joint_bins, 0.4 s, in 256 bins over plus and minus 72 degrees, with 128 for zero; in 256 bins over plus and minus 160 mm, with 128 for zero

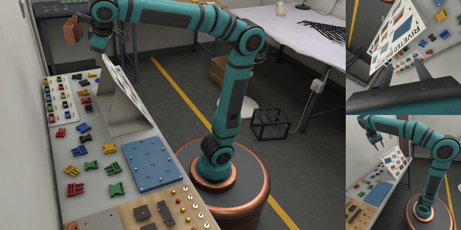R joints 29 -8 86 -22 96 24, 466 -320 1180, -12 -36 -93, 81 50 -30, 56. Base. Camera 1007 482 1632, -61 -51 -60, -66 75 4

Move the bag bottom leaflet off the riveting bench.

138 137 127 111 142 165 130 128 128 128
